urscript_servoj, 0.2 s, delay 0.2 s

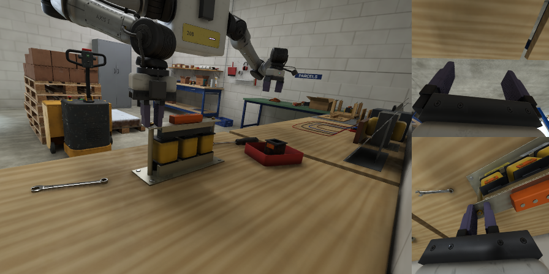R joints 60 59 -81 91 74 -73 39, 507 -401 144, 0 0 -100, 11 99 0, 17. L joints -25 58 13 144 60 -104 39, 249 374 228, 0 0 -100, 0 -100 0, 94. Torso joints 527. Base. Camera 962 -583 252, -77 58 -27, 58 81 10
servoj([1.0469, 1.0364, -1.4201, 1.5810, 1.2978, -1.2725, 0.6726]) # right
rq_move(209) # right
servoj([-0.4412, 1.0116, 0.2203, 2.5103, 1.0497, -1.8138, 0.6878]) # left
rq_move(0) # left
set_torso([0.527])
set_base([0.000, 0.000, 0.0000])

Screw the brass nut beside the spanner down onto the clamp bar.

servoj([1.0958, 1.0395, -1.4914, 1.5811, 1.3206, -1.2444, -0.2850]) # right
servoj([-0.4414, 1.0114, 0.2194, 2.5098, 1.0485, -1.8130, 0.6873]) # left
set_base([0.000, 0.000, 0.0003])
